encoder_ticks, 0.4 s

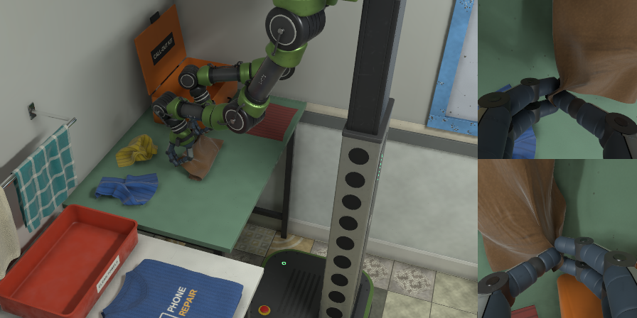R joints -11 17 63 6 -111 11, 519 -130 59, 16 0 -99, 99 0 16, 0, tips 0 -5 142, 12 6 144, -12 6 144. L joints -17 19 60 9 -109 18, 516 74 59, 16 0 -99, -99 0 -16, 0, tips 0 4 141, 12 -7 144, -12 -5 143. Torso joints 789. Base. Camera -278 1647 1401, 27 -75 -60, -94 -34 1
1923,2245,2769,2116,788,2178,0,0,-5,142,12,6,144,-12,6,144,1851,2269,2732,2155,809,2256,0,0,4,141,12,-7,144,-12,-5,143,789,0,0,2048

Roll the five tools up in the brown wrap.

1925,2286,2669,2115,826,2172,0,0,11,132,12,-8,138,-12,-7,138,1855,2315,2623,2155,850,2243,0,0,-11,133,12,7,138,-12,7,138,789,0,0,2048
